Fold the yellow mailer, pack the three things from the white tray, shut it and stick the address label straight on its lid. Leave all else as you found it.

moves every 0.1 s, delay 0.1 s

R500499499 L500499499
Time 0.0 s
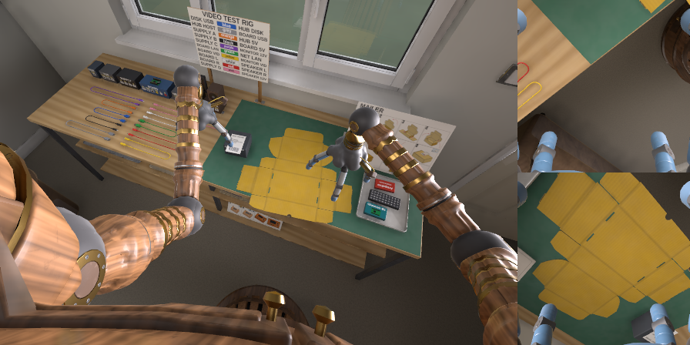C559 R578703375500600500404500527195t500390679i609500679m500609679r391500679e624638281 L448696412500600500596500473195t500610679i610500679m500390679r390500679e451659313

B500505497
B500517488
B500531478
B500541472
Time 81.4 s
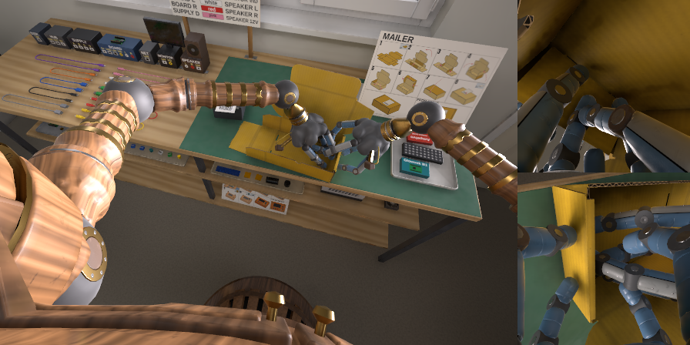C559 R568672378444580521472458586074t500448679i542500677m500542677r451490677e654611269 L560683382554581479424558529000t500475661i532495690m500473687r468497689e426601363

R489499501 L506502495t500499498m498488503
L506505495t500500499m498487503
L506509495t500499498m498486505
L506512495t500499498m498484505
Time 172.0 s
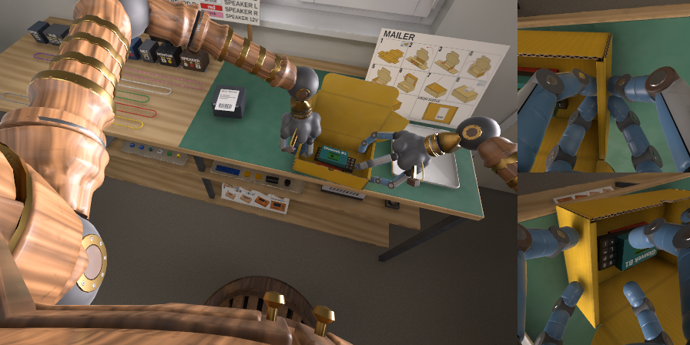C559 R592671364443579521471457586079t500450679i549500679m500549679r450500679e661609249 L537675383511599502410511457013t500517676i516499676m501484676r484501676e438554373

R488500513500496500500 L489500504500496499500
R489499512501496500500 L491499504500497499500
R491499508r504503499 L494498503t501488493i485506490m496515490r513494492
R494499505 L496498501500499499500
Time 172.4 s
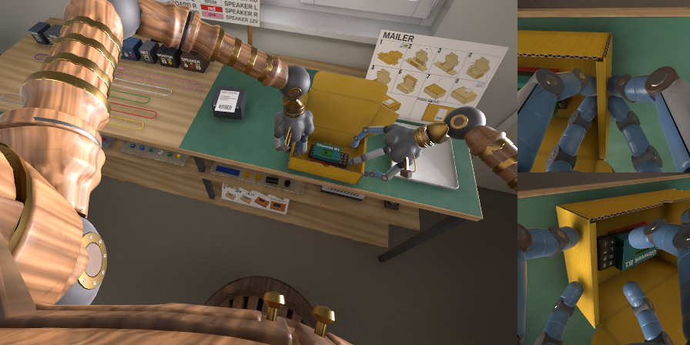C559 R588671370441579517466457584079t500450679i549500679m500549679r449500679e659609258 L532676386511599502413511452013t500517677i516500676m501484676r484502676e434555372

Rr505504499
L500498499
Li485507491r513493493
hold
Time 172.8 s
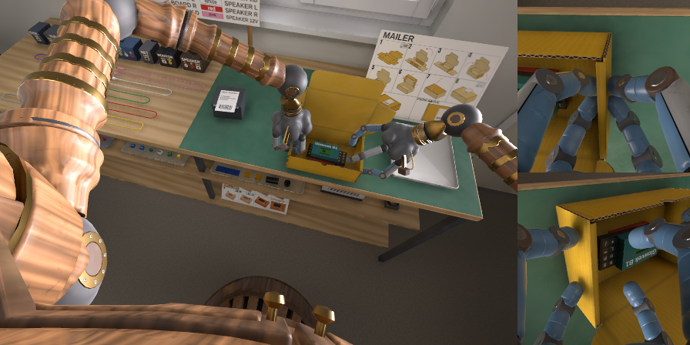C559 R587672372441579517466457583079t500450679i549500679m500549679r450500679e659609260 L531675386511599502413511451013t500517676i516500676m501484676r484501676e433555372

R500495499500499501500
R509485496501499503500
R523479493502499505500e505497488
R539484491502500507500r500499500e505500482 L500498499500500500500t501489493i485508490r513492492
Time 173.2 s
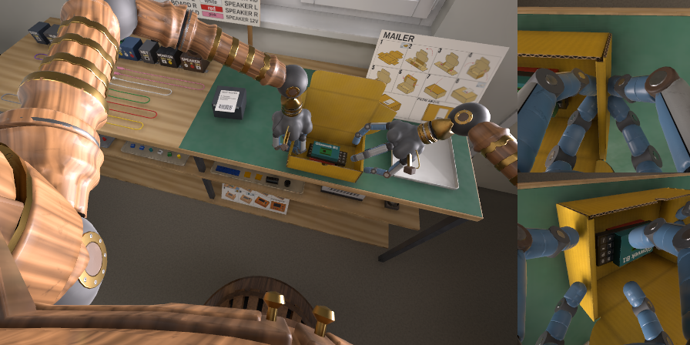C559 R591668371439577517467455583079t500450679i549500679m500549679r453503678e660609258 L532675386511599502413511451013t500517676i517500676m501484676r484501676e433555372

R550491492502500508500r497497501e502506483
R553495497502500508500e499507492
R550497507502500508500e497503506 Lt501489494i485509491m495515491
R544499522502500507500e494498527
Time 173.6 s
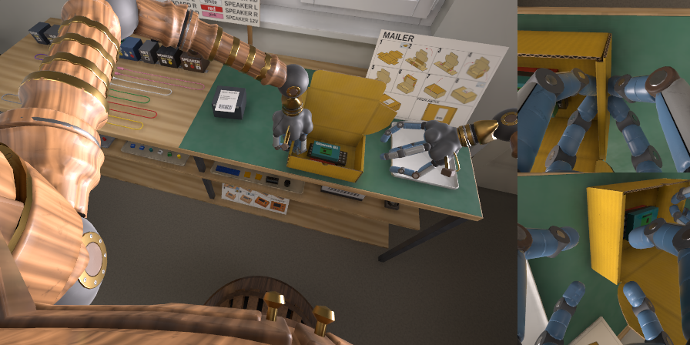C559 R612664369430569520472449581079t500450679i549500679m500549679r452501679e661610250 L532675386511599502414511451013t500517676i517500676m501484676r484501676e433555372

R530501534501500504500r499499500e490496543
R506501538500500502500e488494545
R485500533500500500500e489494537
R472498521
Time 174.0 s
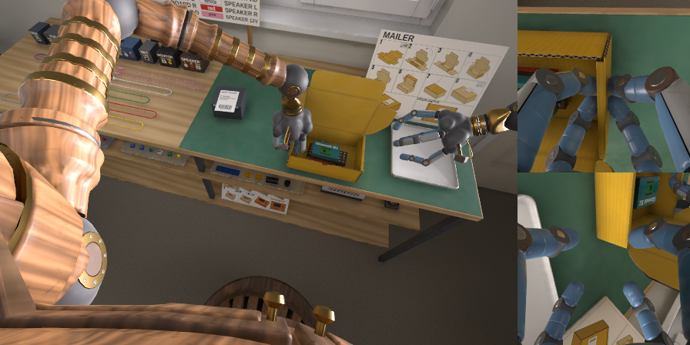C559 R621664383425563520476446581079t500450679i549500679m500549679r451500679e657608264 L531675386511599502414511451013t500517676i517500676m501484676r484501676e433554372

R470498507 Lt501488493i485510490r512491492
R478498493
R487498484
R491499481e504504484 L499499499
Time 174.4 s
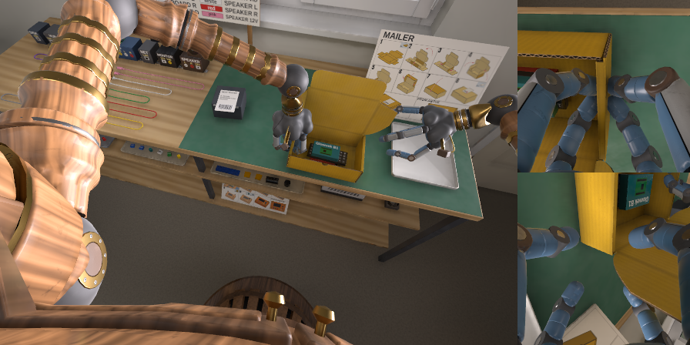C559 R611663385426564520475446581080t500450679i549500679m499550679r450500679e656609267 L532675386511599502414511451013t500517676i517500676m501484676r484501675e433554372

R490499480e504503484 Lt501489493i486511491m494515491r511491493
R487499479m501500500e502506484 Lt501492496i491509495m493510494r506492497
R482500480m502500500e500508486 Lt501491495i488508493m493512493r508492496
R480500485e499506491 Lt501489494i486507492m492514491r509493495
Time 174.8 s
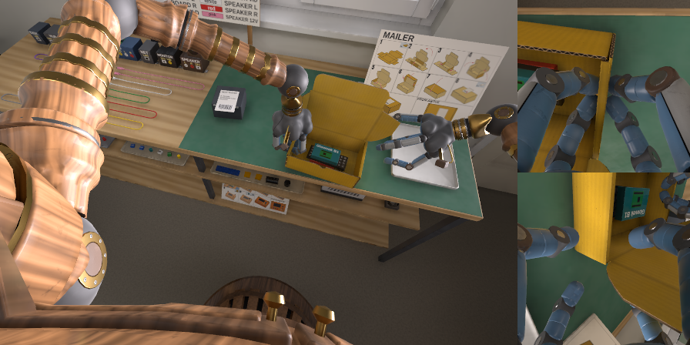C559 R607664376426564521476446581080t500450679i549500679m498550679r450500679e658612258 L531675386511599502413511451014t500517677i517501676m503484676r485499675e433554372

R479498490500501500500e499505494 Lt501488493i484507490m491516490r510494494
R477496494500505500500m503500500e499505492 Lt501488493m489516490
R476494497500509500500e500506488 Lt501488493i484506490r509495495
R474492500500513500500e500505488 Lt501488493m487516490r508496495
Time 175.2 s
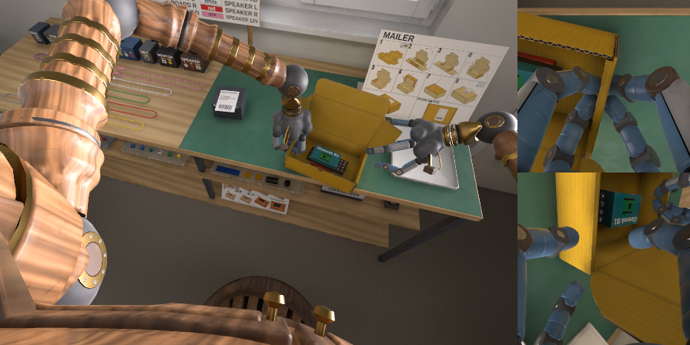C559 R598663373428564525481446582080t500450679i549500679m498550679r450500679e658614252 L531675386511599502413511452014t500517677i517502676m505484676r486498675e433555372

R475492503500515500500m504499501e500504489 Lt502487493
R477492506501514500500e499503495 Lt502487493i484505490
R481493506501512500500m503498500r504501499e499502498 Lt502487492m486516490r508496495
R486495503r507502498 Lt502486492i484504490m486515491
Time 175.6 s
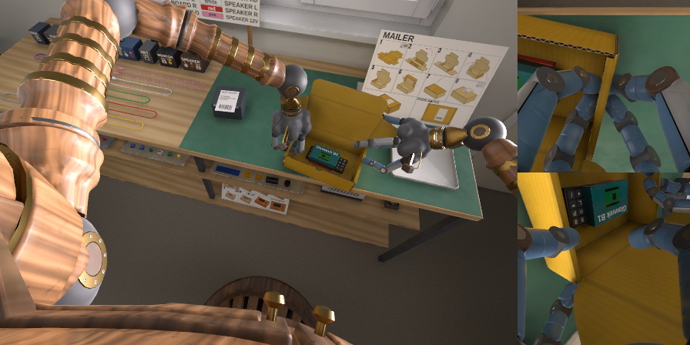C559 R589660376436565540498446584080t500451679i549500679m501551680r443499680e659615246 L531675387511599503413511452014t500518677i517502676m505485676r486499675e432554372

Rr512502498 Lt502486491m486514491
R494500499500499502500m501498499r515501498 Lt502486491i484503490
Rt500502500i498500500m500496499r507500499 Lt502486491m485514491
Rt500505499i494500499m499491498r510500498 Lt502486491r508496495
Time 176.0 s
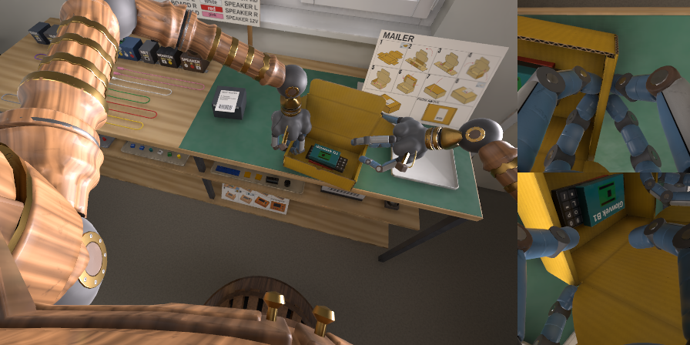C559 R588659376438565543502446584080t500451679i549500679m501551679r440500680e659615245 L531675387511599503413511452014t500519677i517503676m504485675r486500675e432554372

R497499499t500499500i501500500m499500500r507500499 Lt502485492
R507500500501495501500r514500499 Lt502485492
R514500500500493501500r516501499 Lt502485492m484513492r507496496
R510500500500495501500r516501498 Lt503486492m484514491
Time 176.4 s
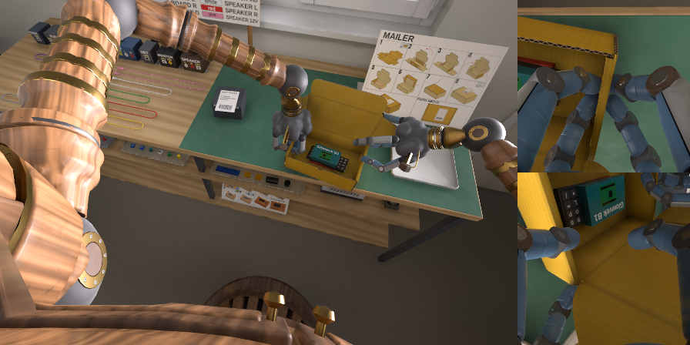C559 R591660376436565541499446584079t500451679i549500678m500550679r443499680e659615245 L532675386511599503413511452014t500518677i517502676m504485676r486500675e433554372

Rr514501497 Lt503486491r507497496
Rr512501497 Lt503486491
Rt500498501r511501497 Lt503486491i484503490
R503499499500499500500 L499499499500500500500t503486491r507498496
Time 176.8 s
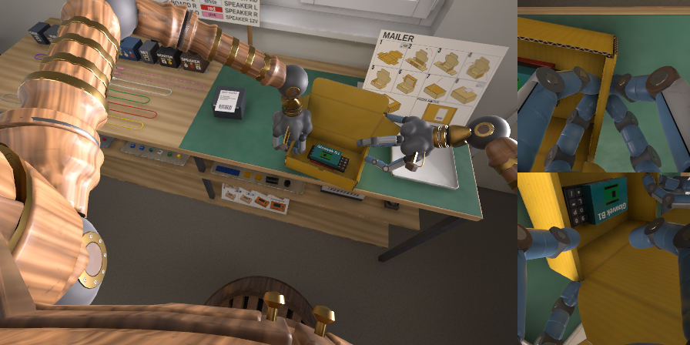C559 R592660376434564538497446584079t500452678i550500678m500550679r449499680e659615246 L532675386511599503413511452014t500518677i517502676m504484676r486500675e433554372

R513499499501496500500t500497501r511502497 L498499499499499500500t503486491
R520500501501494499500r510502497 L498499499499497500500t503486491
R522501504500493499500t500499500m501499499r505501498 L499498500499496500500t503486492
R521501508500494499500t500501499m501498499r501501499 L499498500499496499500t503486492
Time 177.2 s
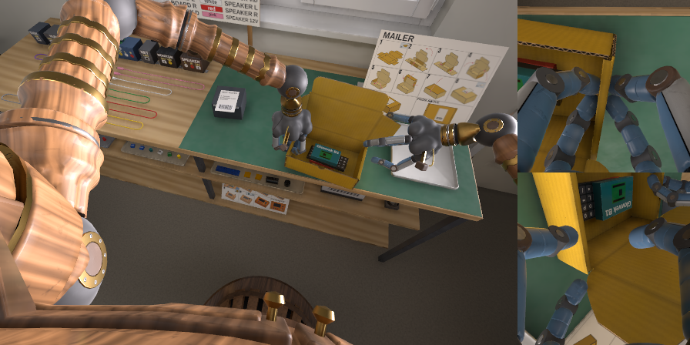C559 R599660377431564534491446584083t500449679i550500678m499552680r458501677e659615248 L531675386511599503414511451014t500517676i517501676m503484676r485500675e433555372

R519503511501494500500m501497499r496500501 L499499500500495499500t503487493
R518504513501494500500r492499502e497493525 L498499499500495500500t503487493m485516490
R518504514500495499500r492499502 L499498499500495500500t503487493
R518503514500496499500m500499500 L499498499500496500500t503487492
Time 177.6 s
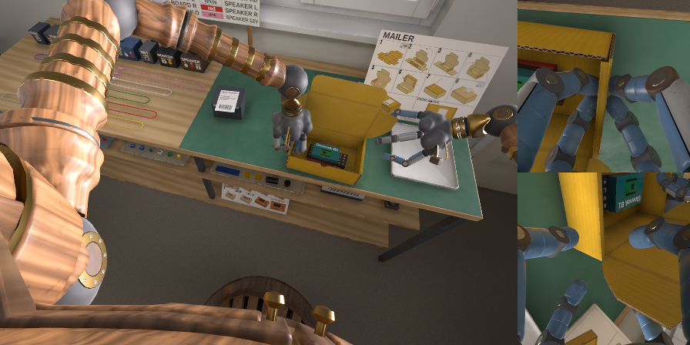C559 R608662382428564528483445582080t500450678i550500678m500550679r455500678e658613256 L531675386511599503417511446014t500517676i517500676m502484676r485500675e432555372

R517503514500495499500m500500501 L499499499500497499500t503487492
R514502512500496499500m500501500 Lt503487492r509498495
Lt503487492i484506490
Lt503487493i485506491
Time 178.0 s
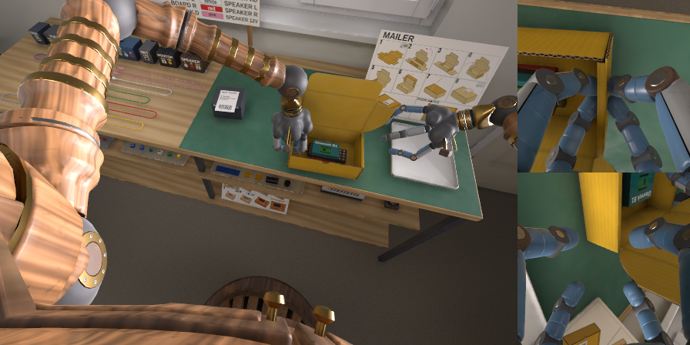C559 R615664387427564523478446581080t500450678i550500678m500550679r451500679e656610266 L531675386511599503418511444013t500517676i516500675m501484676r484501676e432555372

Lt503487493r510497495
Lt503487493i485507491
R501499499m501499500 L499498499t502493496i491504495m496509495r506498497
R506499498 L499497500t500499500i499500500m499501500r501500500
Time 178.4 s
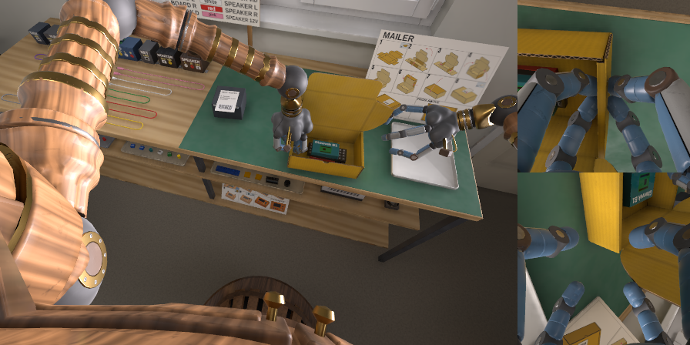C559 R615664387427564523478446581080t500450678i550500678m499550679r451500679e656610267 L531675386511599504418511443013t500517676i516500676m501484676r484501676e432555372

R510499499 Lt500501500i501500500m500499500r499500500
R510498501500498500500 L499498499t500502500i501500500m499498500r498500500
R508498504500496500500 L498492497t500502499i501501499m498498499r497500499
R506499509500495500500e494489526 L497481495500501498500t500502499i502501499m498498499r497499500e493489499
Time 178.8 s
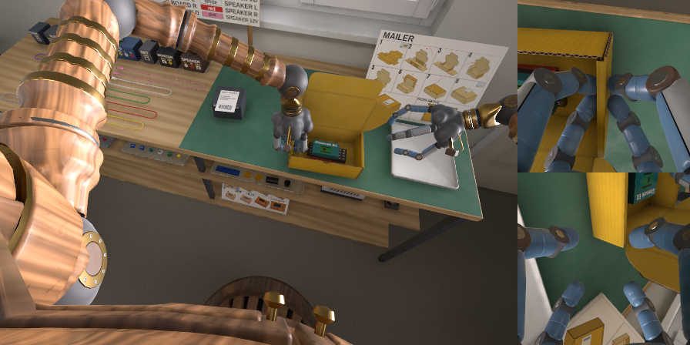C559 R619663387426564522476446581080t500450678i550500678m500549679r451500679e656609268 L531674386511599504418511443018t500519677i519499677m502481677r482501676e432554372

R503499512500495500500 L497474493499502493500t500509500i510501500m499490500r490499501e480490496
R498498512500495499500 L499476494497501485500t500518501i518501502m499483502r484499503e461505493
R493498509500496499500 L500482495494501478500t500518502i518500503m500482503r482499503e448523489
R489498505500498499500e494499512 L501487497492501474500i513500502m500487502e441540484
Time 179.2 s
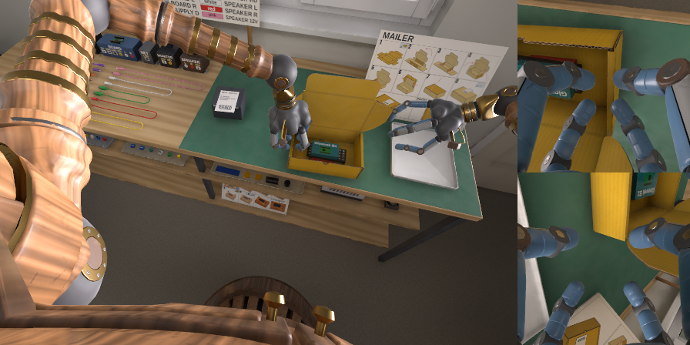C559 R620664392425564516471446579079t500450678i550500678m500549679r451500679e653605278 L531666384522597502419519444035t500528677i526500676m500474677r474500677e422551370

R488499502500499500500 L503490497492501472500m500493501r492500501e442555479
R488498501 L504491498492501471500e448566474
R487499500 L503497498493501475500e462562475
R488499500 L501507499495500483500
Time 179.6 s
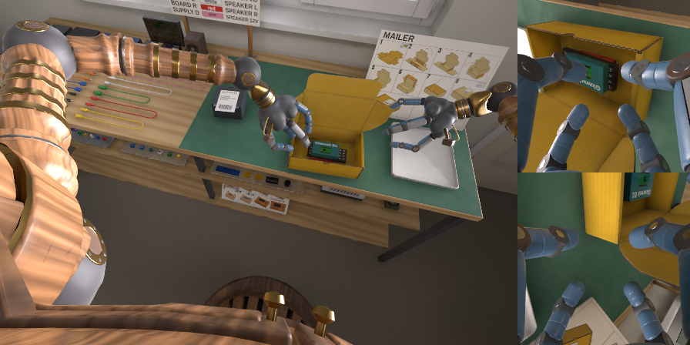C559 R616663394425564515469446578079t500450678i550500678m500549679r451500679e652604281 L535660382562578489433545441059t500540678i539500678m500461679r461500679e398570361

R491499500 L501514499498500490500
L501516499e500524494
L500514499e504512499
L499514499t500502501e505510500
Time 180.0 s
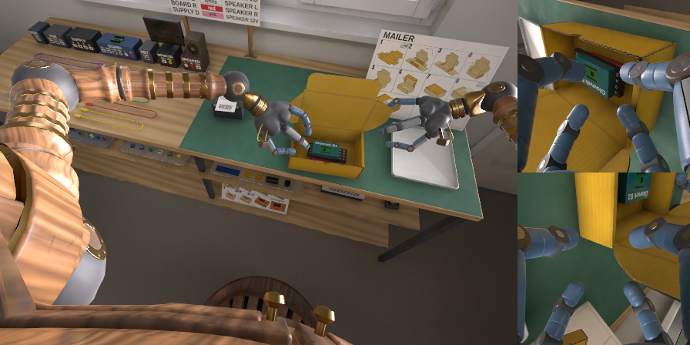C559 R613663394425564515469446578079t500450678i550500678m500549679r451500679e652605280 L536664382571569487439551440056t500536677i539500678m500460679r462499678e392586355

L499515500t500506503
Lt500509505r496505502
Lt500512506r494506503
Lt500514506
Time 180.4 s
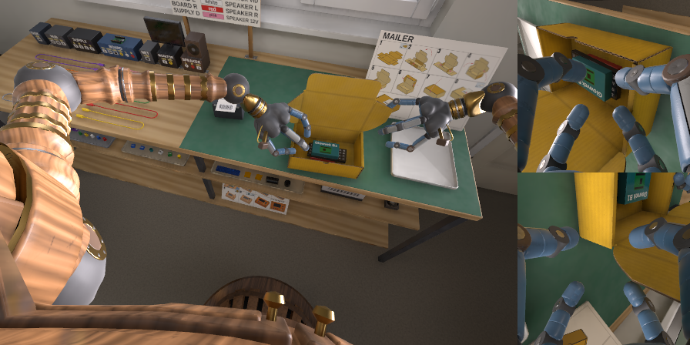C559 R613663395425564515469446578079t500450678i550500678m500549679r451500679e652605282 L536666383571570487439551440051t500531675i539500678m500460679r465494677e393587356

Lt500516506r492507503
R499499500 Lt500518507r491508503
Lt500520507r490509503
Lt500521507r489510503
R500500501 Lt500523507r489511503
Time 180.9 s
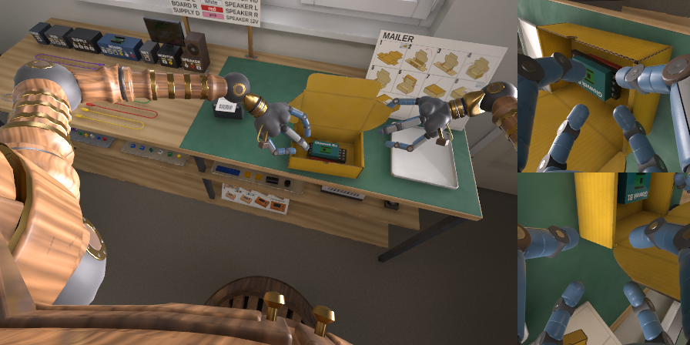C559 R613663395425564515469446578079t500450678i550500678m500549679r451500679e652605282 L536665383570570486438550439052t500532676i539500678m500460679r465495677e393587357

Lt500524508r488512504
Lt500525508r487512504
L499513499501500499500t500525508r486512504
R499499499 L499514499t500526507r486511503
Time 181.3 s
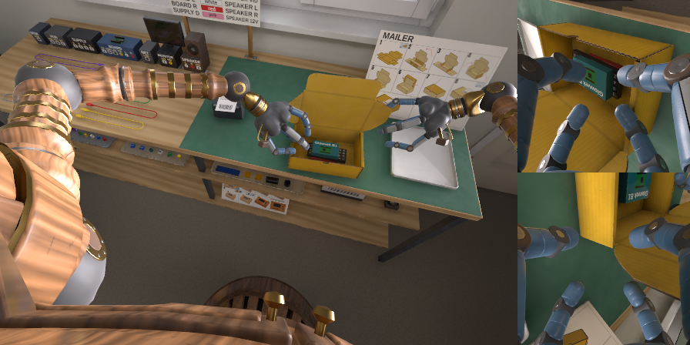C559 R613663395425564515469446578079t500450678i550500678m500549679r451500679e651605282 L536665383570570486438550440054t500534677i539500678m500460679r464498678e393587357

R497499492 Lt500527507r485511503
R494499483500499500500 Lt500528507r484511503
R493500478 Lt500528507
R493502478500499500500e507505481 Lt500529507r483510504
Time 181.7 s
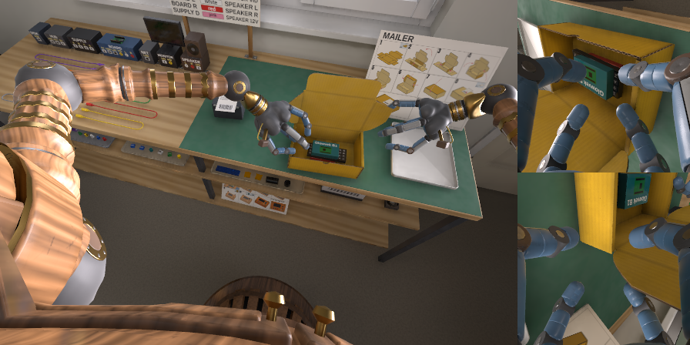C559 R612663391425564515469446578079t500450678i550500678m500549679r451500679e653607278 L536665383570570485438550440056t500536677i539500678m500460679r464500678e393587357

R490503479 Lr482510504
R488503481m501499500
R490502487 Lt500529507r481510504
R494501495m504498500 Lr480509504
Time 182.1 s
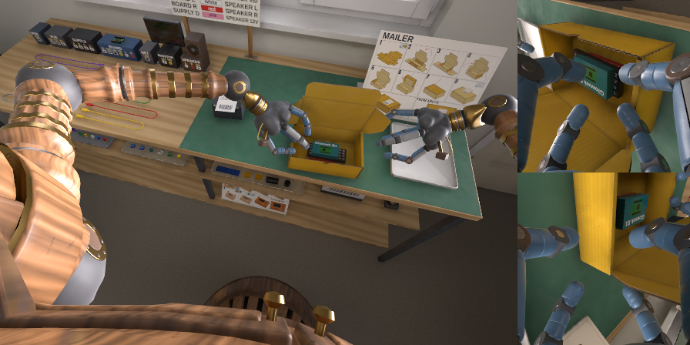C559 R608664382425564515469445578081t500450678i550500678m497551679r451500679e656610268 L536665383570570485438550440056t500537677i539500678m500460679r464501678e393587357

hold
Rm506497499 Lt500529507r479509504
Lr478509505
R494500496 Lt500530507r477509505
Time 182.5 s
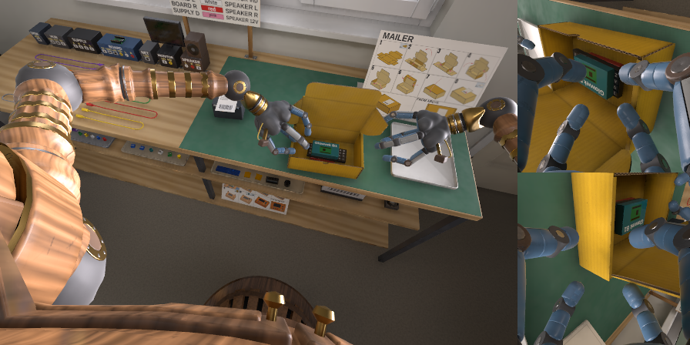C559 R607665381425564515469445578081t500450678i550500678m497551679r451500679e656611267 L536665383570570485438550440057t500537677i539500678m500460679r464501678e393587357

R486501490500500499500m506497500
R480500488500503499500m507497500 Lr476508505
R476497490500506500500e503506482 Lr475508505
R474495495500510500500m505498500
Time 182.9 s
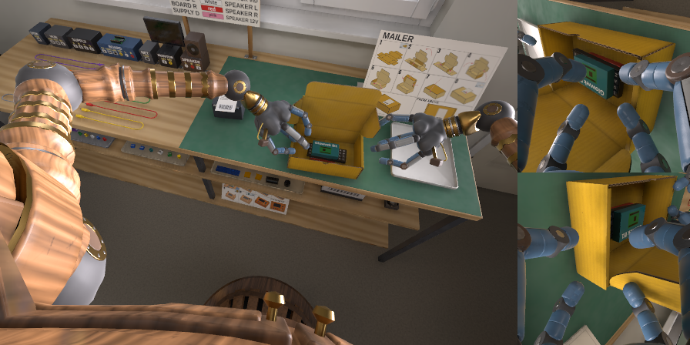C559 R602665378425565516470446579079t500450678i550500678m500549679r451500679e656613262 L536664383570570485438550440057t500537677i539500678m500460679r464501678e393587357

R474493499500513500500 Lt500530507r474508505
R475492502500514501500m502501500 Lr473507505
R478492505500514500500
R484494505500511500500m500503501e502500493 Lr472507505
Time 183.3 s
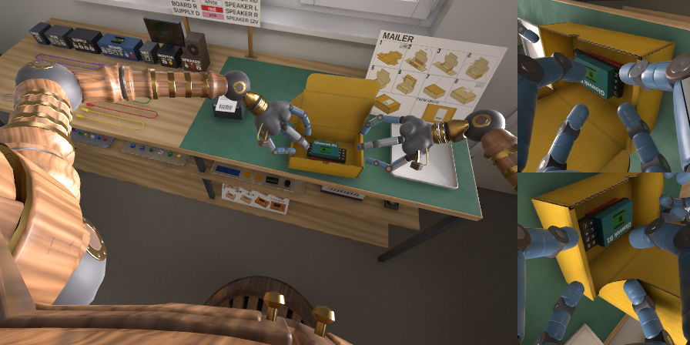C559 R592662378430564530486446583076t500450678i550500678m503546678r451500679e657616254 L536664384570570486438551440057t500537677i539500678m500460679r463501678e393587357

R492496503m500504501 Lt500531507r472506505
R498499501501501500500m499505501 Lr471506505
R499500500m499505501
Rm499505501 Lr470505506
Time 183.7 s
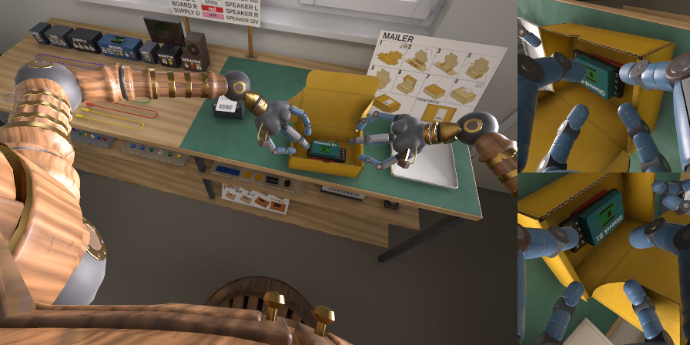C559 R588660380433565537494446584077t500450678i550500678m502547678r451500679e658616252 L536664384570570486438551440057t500537677i539500678m500460679r463502678e393587357

R499499501
R499498506m499504501 Lr469504506
R499497509500498500500 Lr468504506
R504500504500495500500 Lr468503506
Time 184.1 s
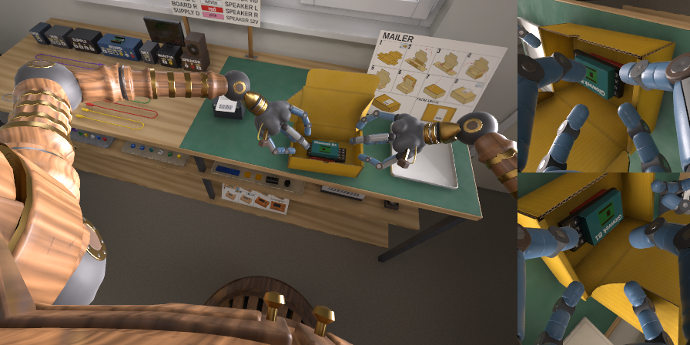C559 R588660381433564537494445584080t500450678i550500678m501550679r451500679e658616253 L536664384570570486438551440057t500537677i539500678m500460679r463502678e393587357

R511503497500492500500 Lr467503506
R515505493500490500500
R517506493499489500500 L499514497t500534507i503500501m500497500r463503506
R523507497499487500500e500490518 L499503496t500541505i509500500m500491500r456502503
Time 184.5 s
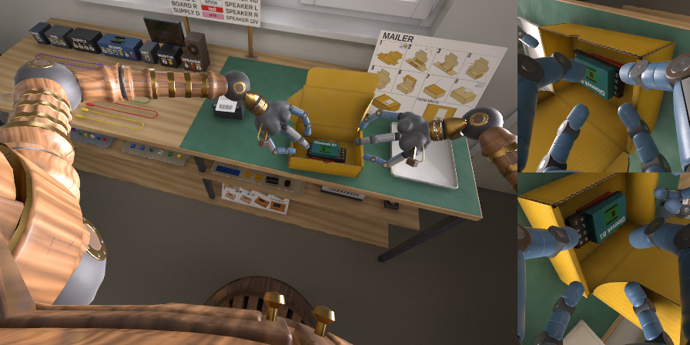C559 R592661380429564530485445582081t500450678i550500678m500551679r451500679e657616256 L536664384570570486438551440057t500537677i539500678m500460679r463501678e393586357

R529506499500486499500t500502500i498500500m500498500r502500500 L495492495499499499500t500543504i510500501m500490500r454503502
R530500487500489498500t500507500i493500500m500491499r508500500 L480490498t500538501i508500500r461504499
R522493473499493497500t500511500i489500500m500487499r511500500 L464492500500499498500t500520500r473504498e471502481
R495491472499497496500t500510500i489500500m500487499r510500500 L453497502t500506498i497500499m500504499r489503497e466508474
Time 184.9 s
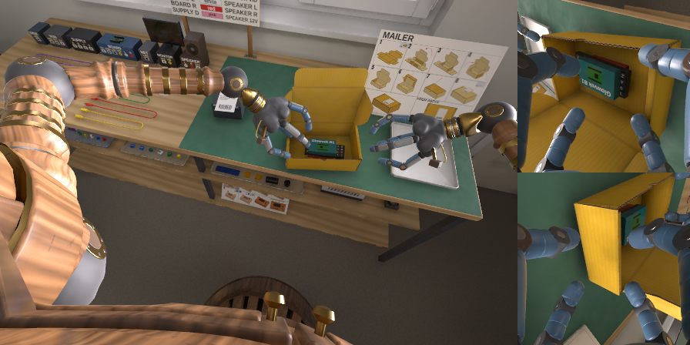C559 R603663375425565516470446578078t500452678i548500678m500550679r453500679e657612259 L533660382571569487439551439096t500567682i548500679m500452679r429499682e388584354

R467493481499499496500t500506498i491500497m500490497r509500497 L449501506499500497500t500471495i480500493m500521493r527502495e467516470
R453493498499499497500t500500501i499500500m500499500r501500500e499496510 L450506515499500497500t500457490i466500485m500535485r550500488e474520472
R454494511499500498500t500501500i497500499m500497499r503500499e496495523 L456510525499500497500t500459488i464500482m500535482r553500485e485521479
R468503512499500499500t500511497i485500495m500485495r515500495 L469512534499500498500t500472491i478500489m500521489r537499487
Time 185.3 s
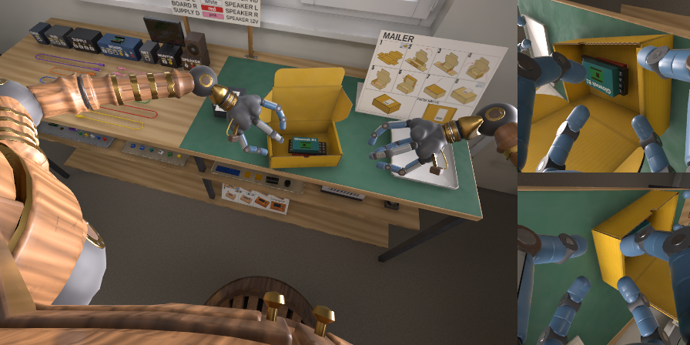C559 R597661368428568514465448578055t500462678i537500677m500537677r463500677e660610256 L515660385573567487441553439080t500561679i539500676m500462676r434501679e374589343

R484513506t500501500i501500501m500500501r500500501 L483512538499500498500t500511506i530500512m500468512r487500507
R495516501t500503499i497500499m500497499r503500499 L505507530m500456517r476500512
R500514499501500500500t500495503i508500504m500508504r491500504 L524502518m500450515e526502521
R501513499 L532499505t500507502m499465505
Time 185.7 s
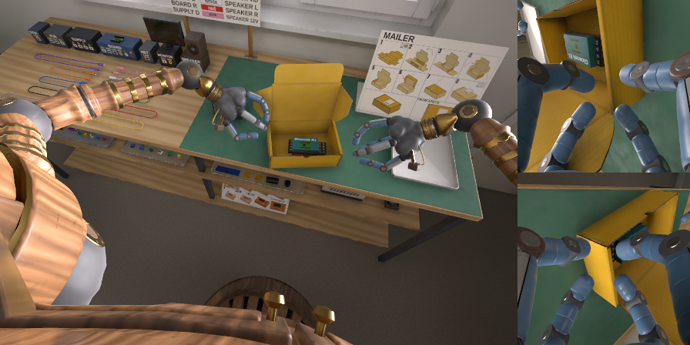C559 R585664372429569513464449579048t500465677i533500677m500533677r468500677e658612260 L506664401576563486443555439061t500543677i536500675m500463676r460500676e378597341

R500512499t500497501 L529499496
R500507499t500499500 L517500494m499496500
L506500497m500505500
Lm500511500
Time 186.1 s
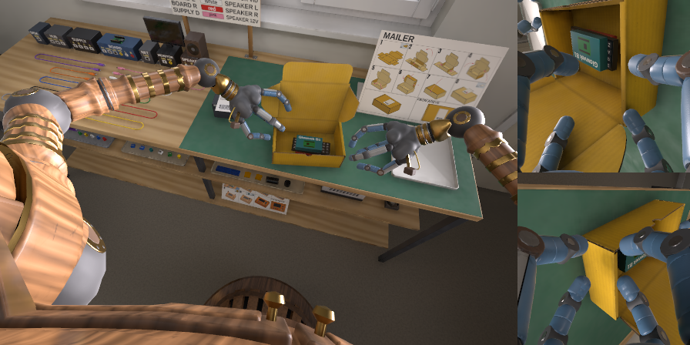C559 R585669372429569513464449578054t500463679i537500679m500537679r463500679e656614260 L517664401575564486442554439100t500550679i550500679m500430681r451499678e384596347

Lm500512499
Lm500512498
Lm500511498
R500500498 Lm500509498r498501501
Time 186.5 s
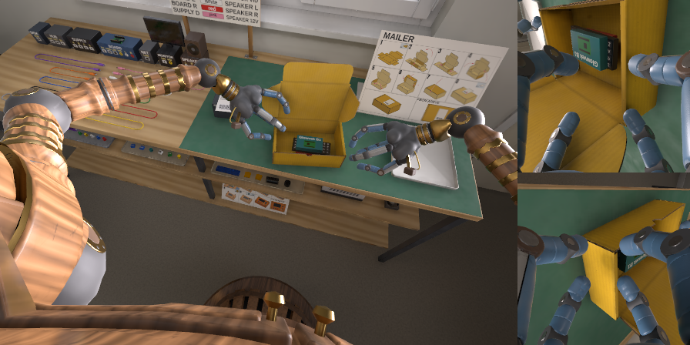C559 R585669372429569513464449578055t500463679i537500679m500537679r463500679e656614260 L517664402575564486443554439087t500550679i550500679m500443680r451500678e384596347

Lm500507499
Lm500505499
Lm500503500
Lm500501500
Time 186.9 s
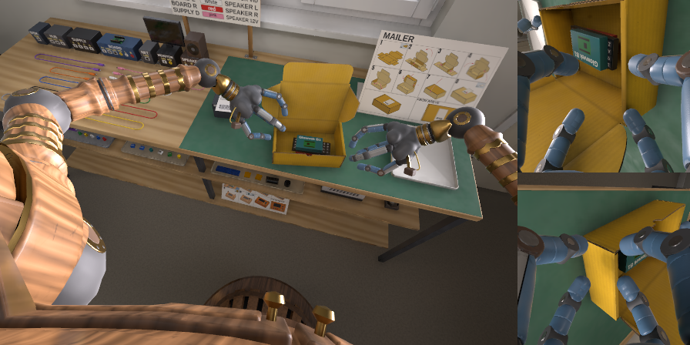C559 R586669372429570513464449578055t500463679i537500679m500537679r463500679e656614260 L517664402575564487443554439077t500550679i550500679m500453678r451500678e384596347

hold
R499494502 L499500494m500499500
R497485507500499499500 L497500486m500498500e495499497
R493484513500496498500 L496500480500500500500r498501501
R487493519499494496500e494484537 L496499479500499501500m500498500r499500501
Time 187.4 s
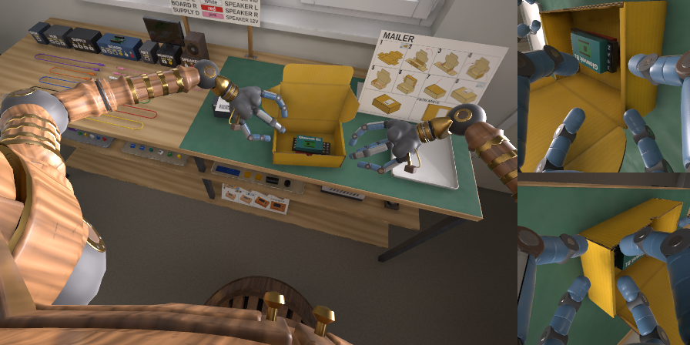C559 R585667372429570513464449578055t500463679i537500679m500537679r463500679e656613262 L517664400575564487443554439077t500550679i550500679m500453678r450500679e382596346

R484503520499494495500e490486539 L497501480500497505500r501499500
R485509518500495494500e488490534 L500505482501493509500
R489513511500497494500 L503509485501493512500
R494516504500499494500 L505513489501495512500r501500499
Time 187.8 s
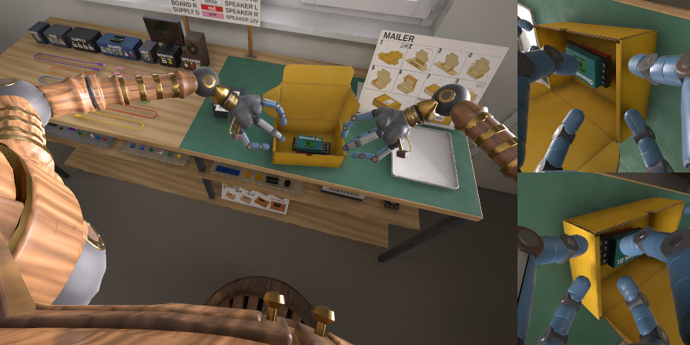C559 R580667381434575506453453575055t500463679i537500679m500537679r463500679e654607276 L516666391571570492443551436079t500550679i550500679m500451678r449500680e379587346

R498513500500500495500 L506511494501498509500
R499505499 L503505498
R499500499 L499501499500500502500
L499499499
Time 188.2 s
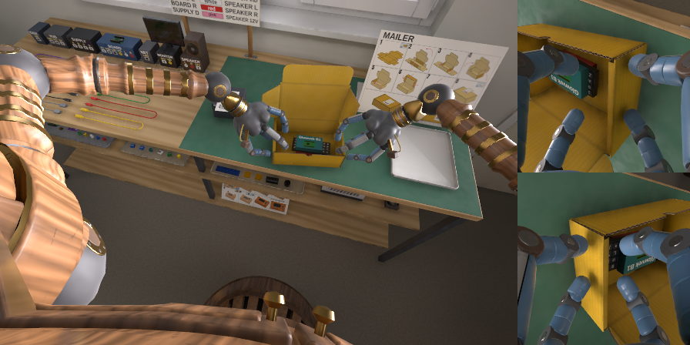C559 R577672383439579504450457575055t500463679i537500679m500537679r463500679e651607280 L517671388562578495440544433079t500550679i550500679m500451678r450500679e384576352

hold
hold
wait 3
L501499499
hold
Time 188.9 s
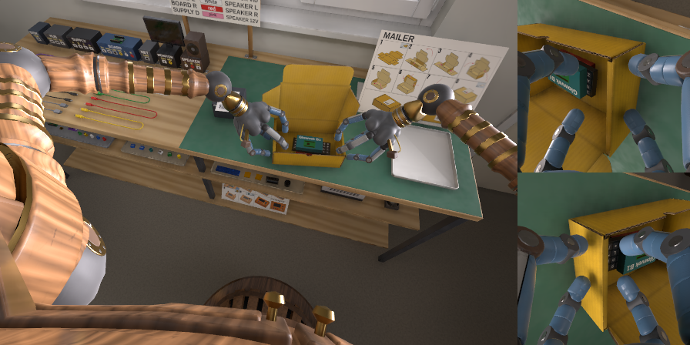C559 R578672383439579504450457575055t500463679i537500679m500537679r463500679e652607280 L517671388561579495439543433079t500550679i550500679m500451678r450500679e385575353

hold
hold
R495500499 L503500498
R491500500 L506500498e507499505
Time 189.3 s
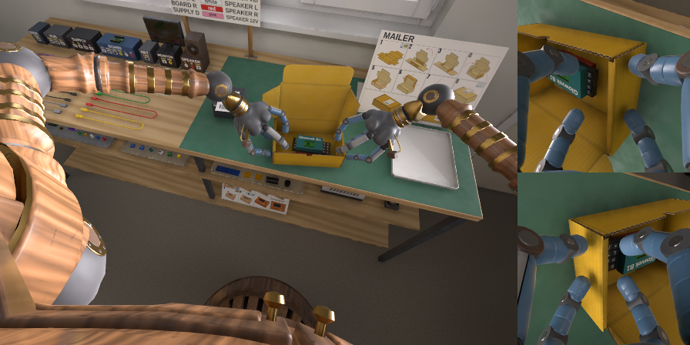C559 R577672383439579504450457575055t500463679i537500679m500537679r463500679e652607280 L517671388561579495439543433079t500550679i550500679m500451678r450500679e385576353

R492499500 L507499498
R494499499 L506499499
R496500496 L507499498500501499500
R500500493500501501500r502504500 L509499496500502499500
